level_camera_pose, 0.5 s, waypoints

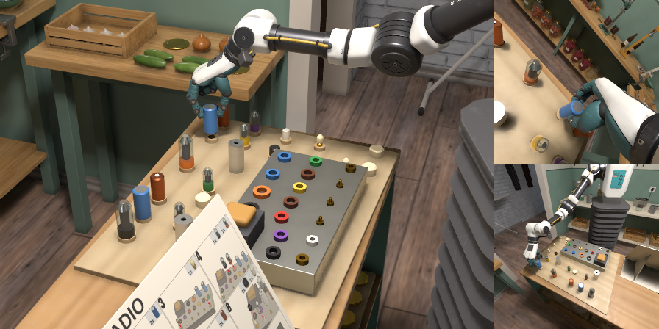R -83 794 1480, 0 100 0, -100 0 8, 25, tips 15 26 124, 24 67 125, 6 65 125, -10 40 60, -21 39 54. Base. Camera 882, 0 53 85, 100 0 0
R479699620500600500400500508025t500500500i500500500m500500500r500500500l500500500 B500500500

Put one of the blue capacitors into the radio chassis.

R489684603500600500402500482010t502518495i499490497m500492497r500500498l500501497
